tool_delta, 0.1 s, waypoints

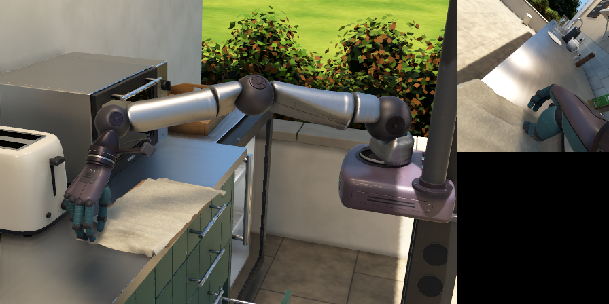R -264 596 1100, 0 100 0, -35 0 -94, 27, tips 15 26 124, 23 68 125, 6 68 125, -10 41 66, -22 39 59. Camera 1535, 1 35 94, 100 -3 0

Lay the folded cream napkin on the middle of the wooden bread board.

R502501474499500500501t500500500i501499501m500500500r500500500l501500499
